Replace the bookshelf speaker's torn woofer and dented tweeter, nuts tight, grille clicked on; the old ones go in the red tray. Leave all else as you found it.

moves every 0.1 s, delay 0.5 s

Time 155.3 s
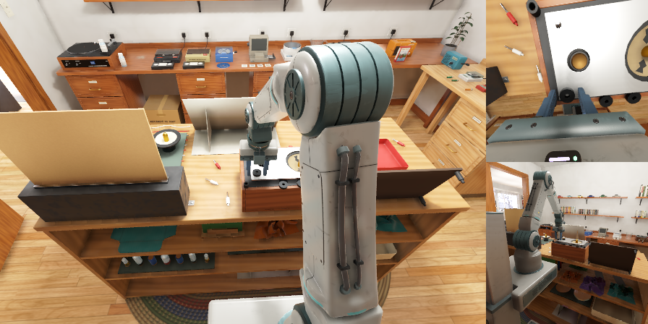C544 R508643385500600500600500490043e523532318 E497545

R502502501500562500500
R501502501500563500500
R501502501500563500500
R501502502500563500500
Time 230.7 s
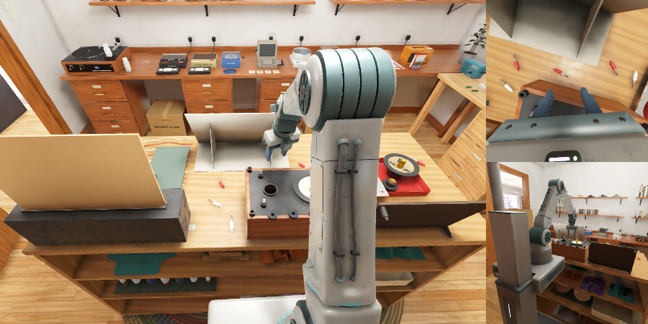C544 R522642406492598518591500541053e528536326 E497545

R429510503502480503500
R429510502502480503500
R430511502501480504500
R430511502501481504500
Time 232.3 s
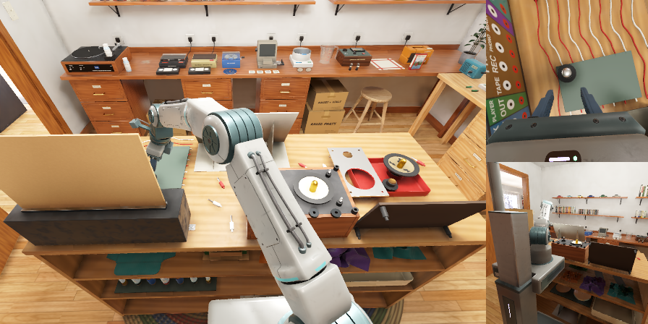C544 R413653408464593502508501600053e491570347 E497545

R499506503
hold
R499503502
hold
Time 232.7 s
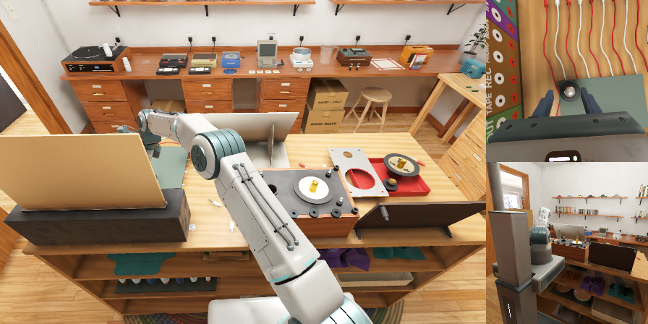C544 R402659408462593500499500600053e483584349 E497545

hold
hold
hold
hold
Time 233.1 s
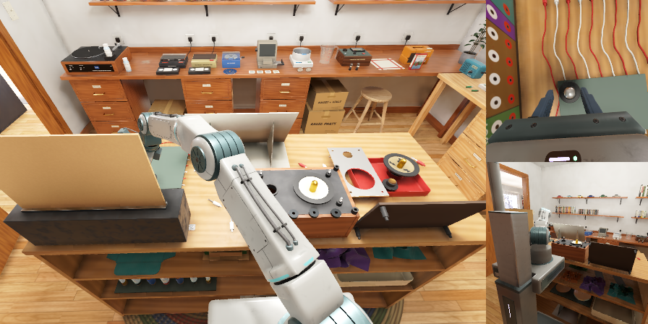C544 R402661408462593500499500600053e483585349 E497545

R498501503500499500500
hold
R498502502
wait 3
R500513505
R501525507
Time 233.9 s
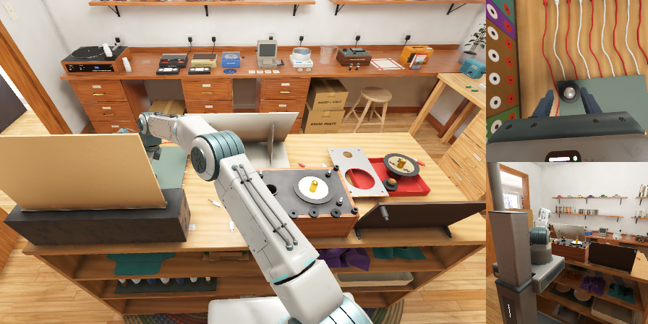C544 R402661408462593500498500600053e483586349 E497545

R500532506
R499527504
R499517502
hold
hold
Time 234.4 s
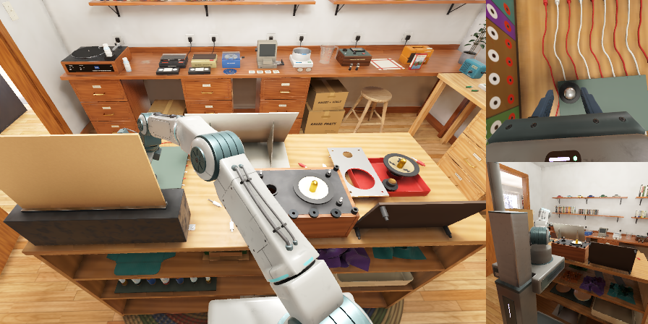C544 R402662408462592500498500600053e483586350 E497545

R499502503500500500460
R499502503500500500460
R499502502500500500460
R499502502499500500490
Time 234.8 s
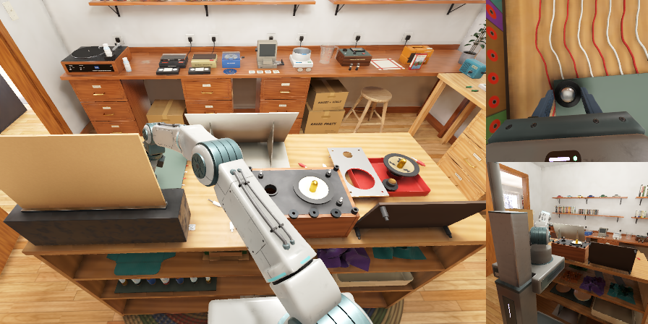C544 R402672409462593499498500600053e482592351 E497545

R499502502499500500490
R499502503500500500490
hold
hold
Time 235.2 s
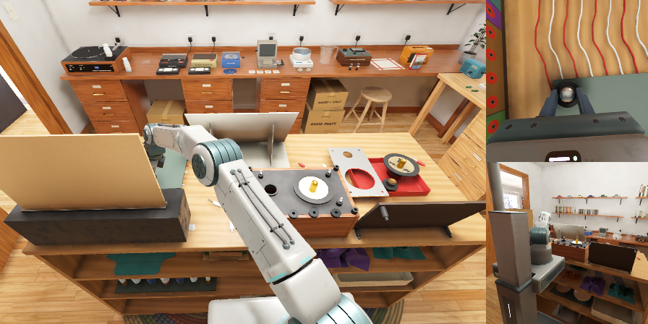C544 R402673409462592500498500600033e482593351 E497545

hold
hold
R502489502
R507477500
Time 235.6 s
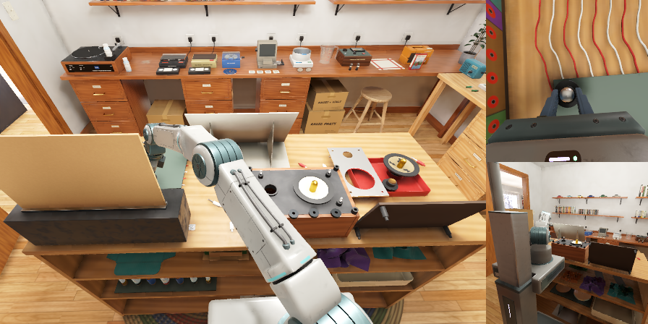C544 R402673409462592499498500600033e482593351 E497545

R520469496e518446491
R535474490
R550477487
R559478484
R562478483499499500500
R562479482
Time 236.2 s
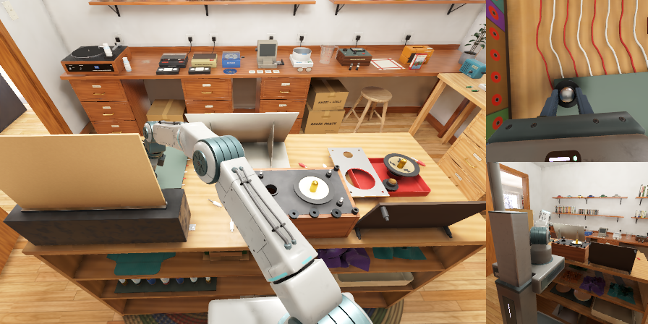C544 R404669408462592500498500600033e484588351 E497545

R562479482499499499500
R563479482
R563479483
R563480483500499500500
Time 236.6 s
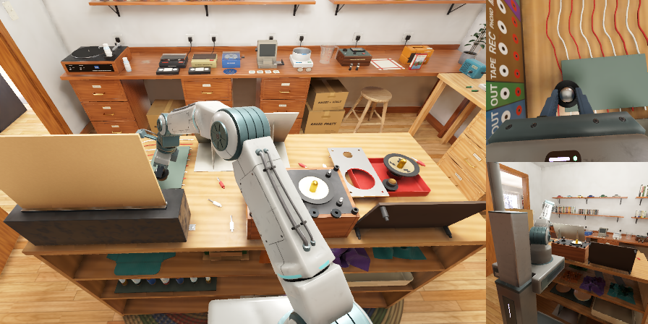C544 R421659403462592500499499600033e497567348 E497545

R563479483
R563479482e533466458
R562479483499499499500
R562479483
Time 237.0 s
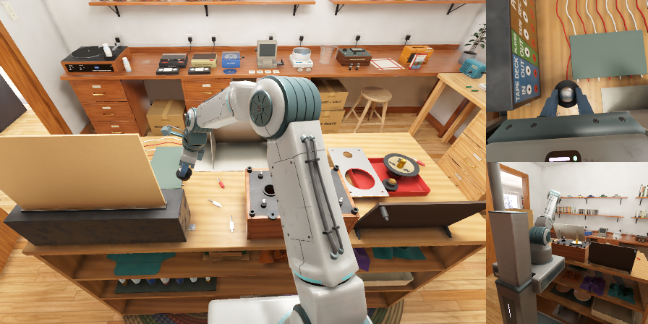C544 R446650395462592499498500600033e515550341 E497545

R562480483499499500500
R563481483499499500500
R563486483
R560491484
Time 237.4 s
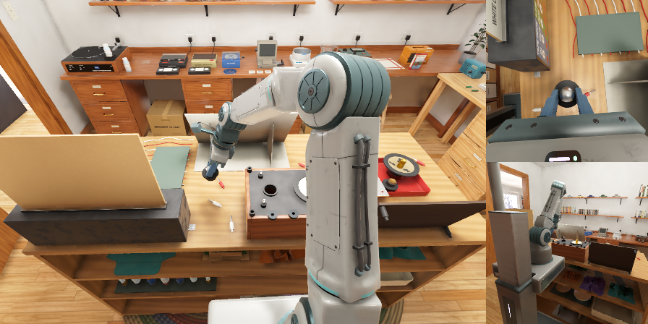C544 R471641387462592500497499600033e531538329 E497545

R550501487499499500500
R536509492
R520515497
R509517500
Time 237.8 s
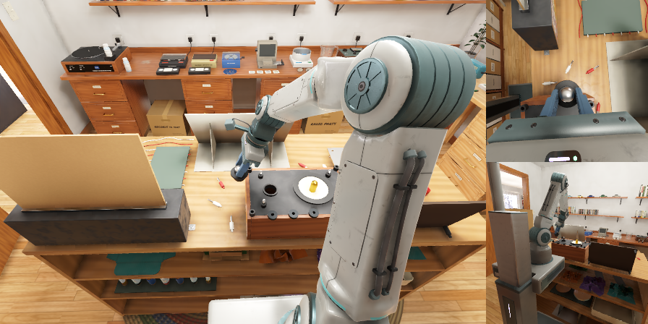C544 R496633379462592499496500600033e540530315 E497545

R503513501
R501509502
R500505502
hold
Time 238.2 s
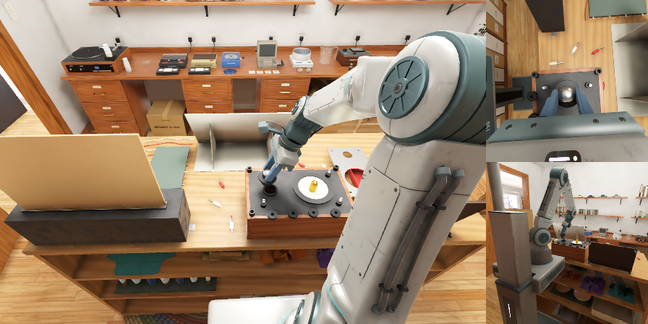C544 R516632373462592498495500600033e545527307 E497545

R500502502
hold
hold
R500501501
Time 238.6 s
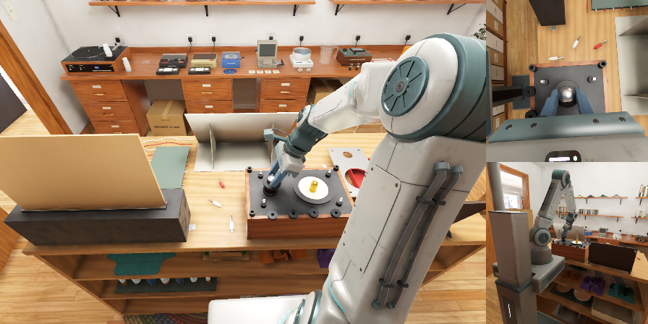C544 R519637373462592498495500600033e547528309 E497545

hold
hold
hold
R499509502
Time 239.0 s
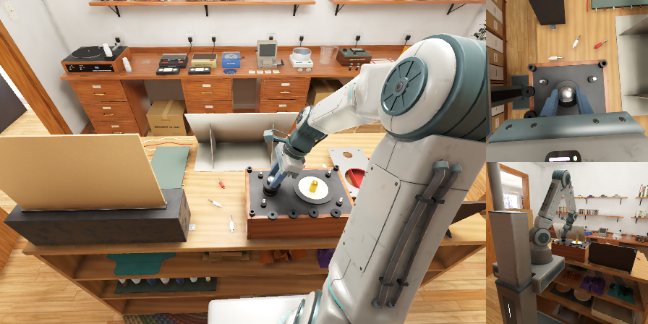C544 R519638373462593498495500600033e547529310 E497545

R498517503
R498521503
R499518502
R500511501
R500505501
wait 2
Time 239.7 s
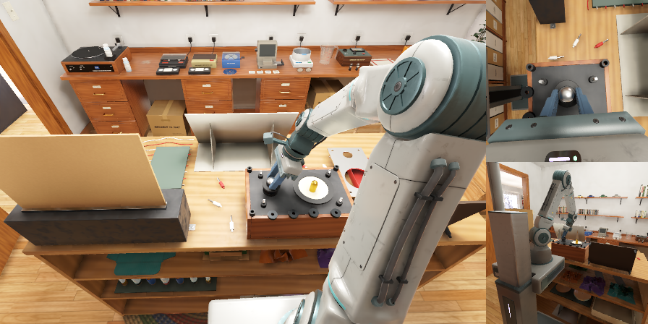C544 R518641373462592498495500600033e548530312 E497545

R500502502500500500516
hold
hold
hold
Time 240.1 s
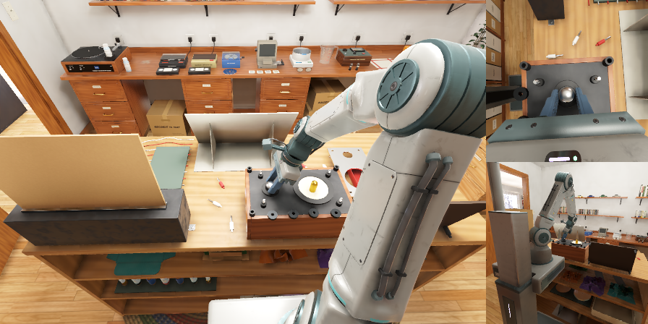C544 R518645373462592498495500600033e549531315 E497545

hold
hold
R501489502500501500500
R503477503500503499531
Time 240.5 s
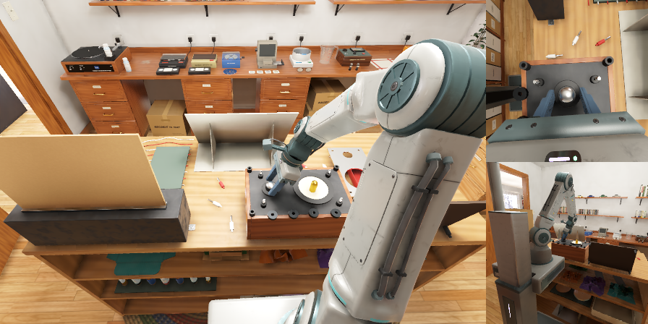C544 R518645373462592498495500600049e549531315 E497545

R509476505499509499500
R517485509498517498500
R531495515497529498500
R543499520496540496500
R554503523495550495500
R561503526495557495500
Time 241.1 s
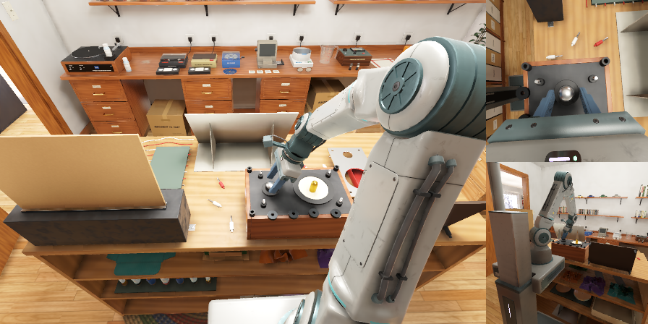C544 R519641373462593499497500600054e548530312 E497545

R565504526495561495500
R566503525494562494500
R566504525493561495500
R566504524493561496500
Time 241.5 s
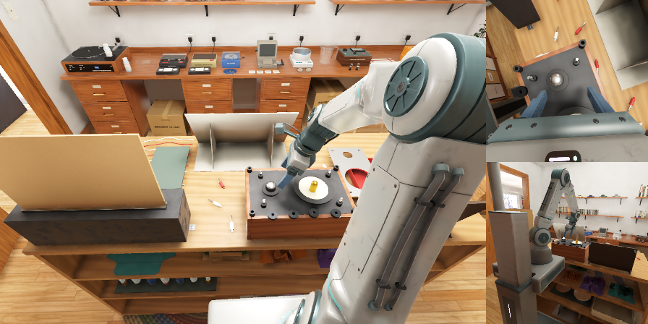C544 R530637378467594508533503594080e547528308 E497545

R566508523493561498500
R564512522493561501500
R560522521493559503500
R557530520494557504500
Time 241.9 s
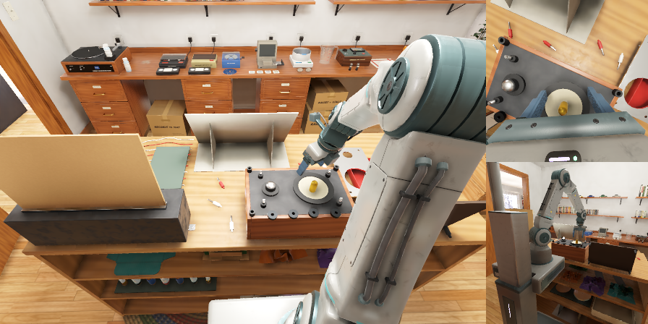C544 R555638387487597520591504541080e546529311 E497545

R553537519496553505500
R548538518498548505500
R540534515498540504500
R530526512499531503500
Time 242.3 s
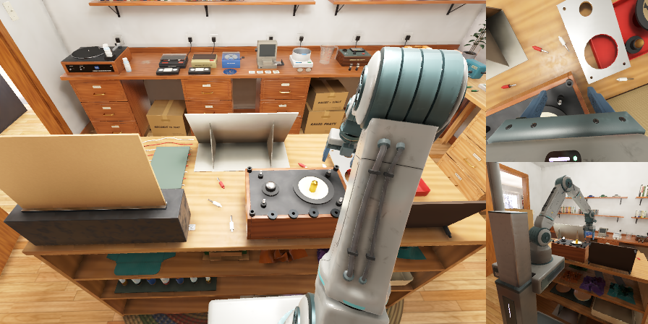C544 R580640396504599513591501459080e546536325 E497545

R520518509500521502500
R513512506500513501500
R507507504500507501500
R504505503500504500500
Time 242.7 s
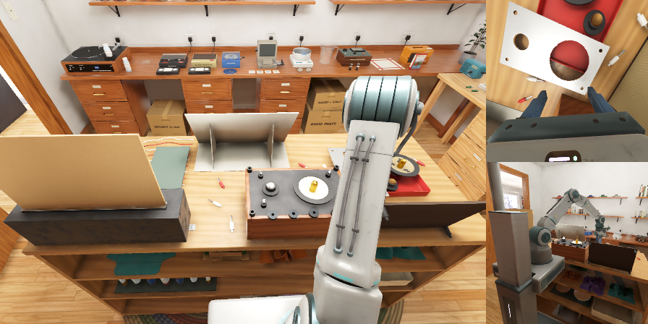C544 R602653402503600502539501408080e553554342 E497545

R502503502500502500500
R502502502
hold
R501502502
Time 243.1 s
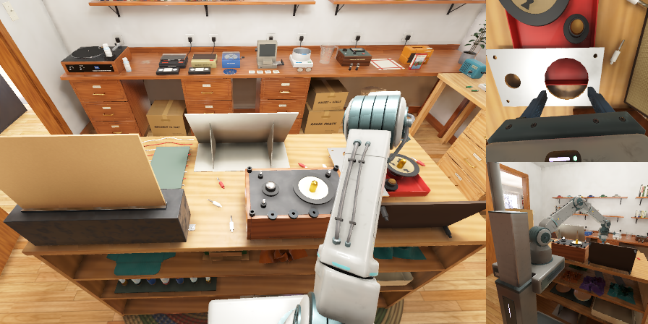C544 R611660405500600500507500400080e559565349 E497545

hold
hold
hold
hold
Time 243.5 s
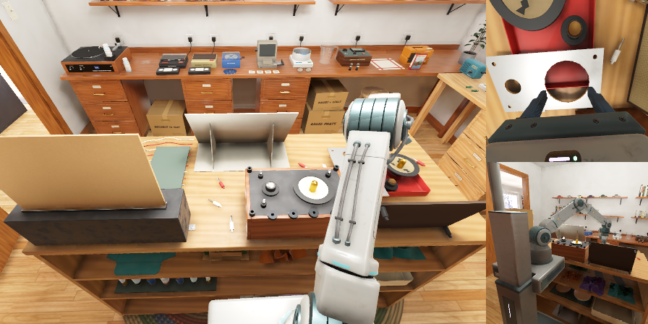C544 R612661406500600500503500400080e560566349 E497545

hold
R501501502
R501501502500501500500
hold
R501502502
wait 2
R500515501
R500527500500501500500
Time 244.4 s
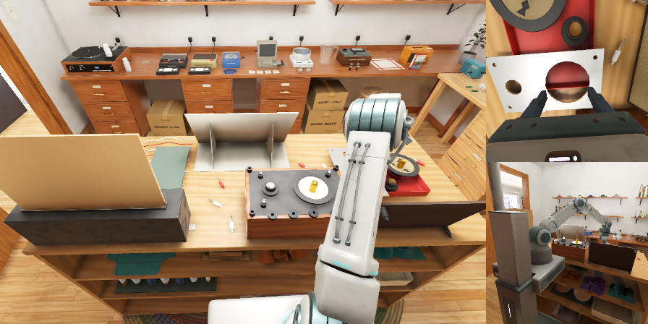C544 R612661406500600500502500400080e560566349 E497545

R500534500
R501529501
R501518501
R501508502500500500524
R500503502
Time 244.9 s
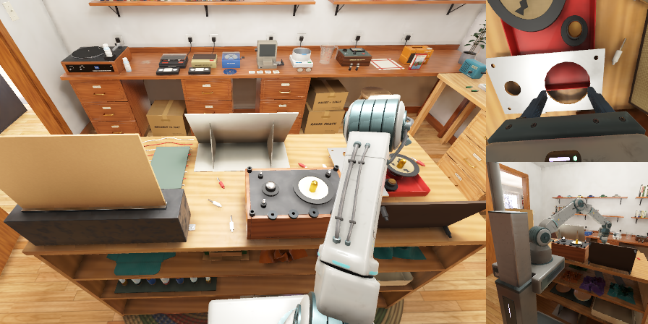C544 R612664406500600500502500400080e561567350 E497545

R500503501
hold
hold
hold
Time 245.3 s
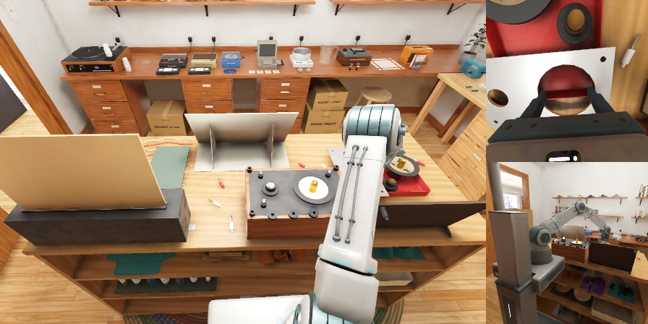C544 R612673406500600500501500400083e562572352 E497545

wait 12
R500488501
R498471501499499500500
R493450499500494500500
R486439494501489500500
R480435490501484500500
R475437487501480500500
R468442484501475500500
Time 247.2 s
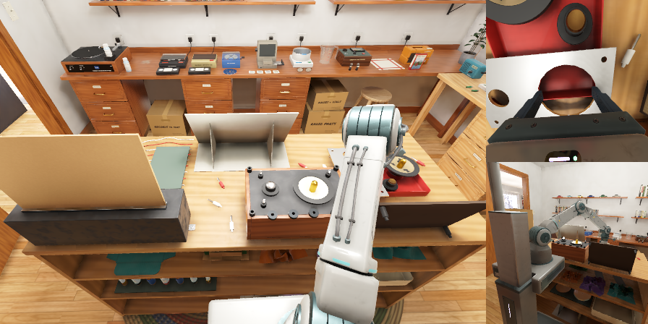C544 R612673405499600500501500400097e562572352 E497545

R461448481501471500500
R454458477501466500500
R449470474500461500500
R444483470500457500500
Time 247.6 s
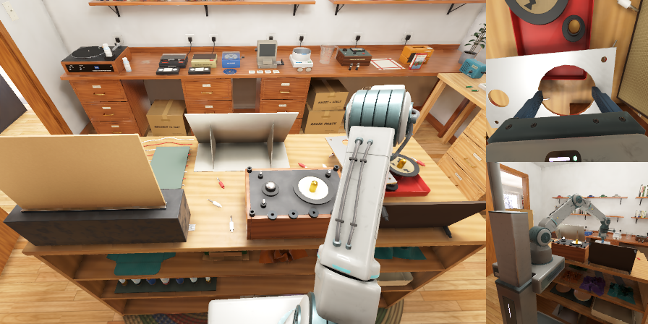C544 R608651403500600499514499401097e556558345 E497545

R441494468500455500500
R440506468500455501500
R443515470500457501500
R452521475500464501500
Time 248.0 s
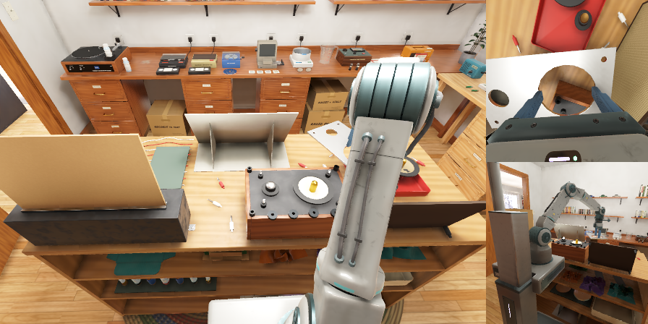C544 R593630395500600500551500414097e548541330 E497545

R463522480500472501500
R477521488500483501500
R488518495500491501500
R495513500
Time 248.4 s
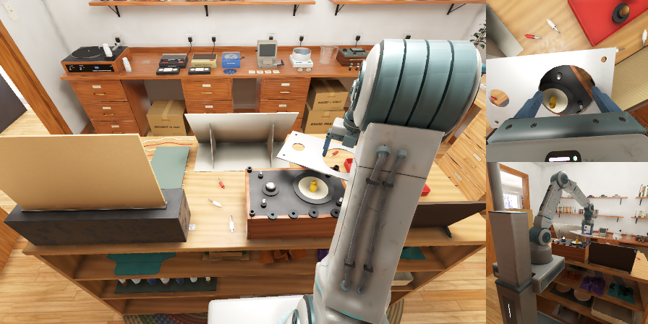C544 R571627382501600500591499459097e540529314 E497545

R498508501
R499505501
hold
R500501501
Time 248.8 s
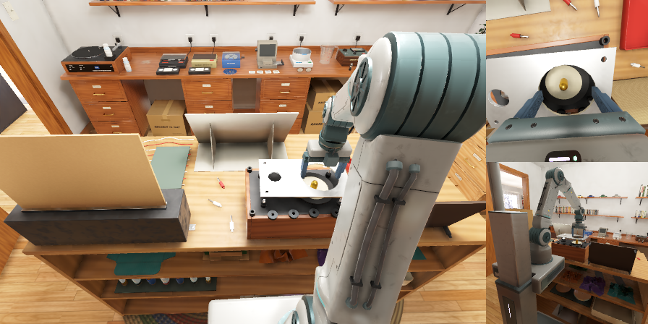C544 R555635374501600500600499499097e537527308 E497545

hold
hold
hold
hold
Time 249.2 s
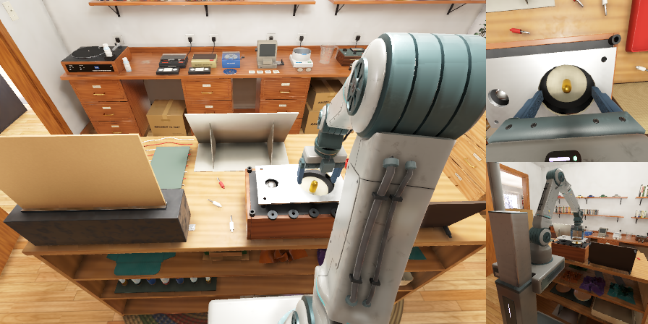C544 R554639373501600500600499502097e537527310 E497545

R500500501
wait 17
R499501503500500502500
R499503504500500503500
R500506503
R500507502
R500507501
R500506501
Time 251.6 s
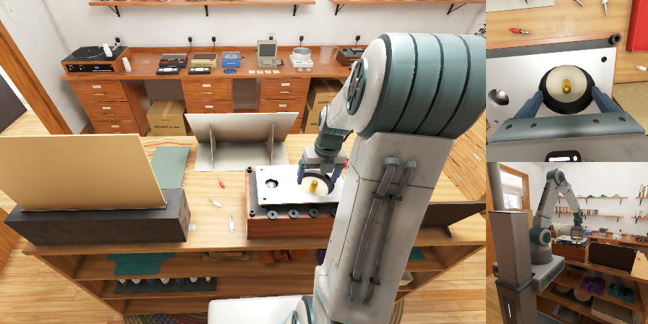C544 R554640373501600500600499502097e537527310 E497545

hold
R500501501
hold
hold
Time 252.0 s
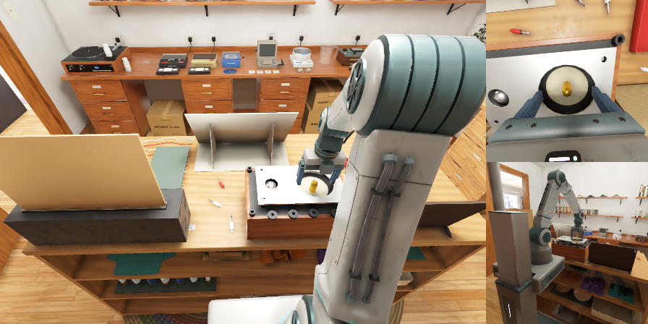C544 R554642374499600500600501502097e537528311 E497545

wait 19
R499501502
R499503502
R499505502
R499506501
R499506501
R500506501
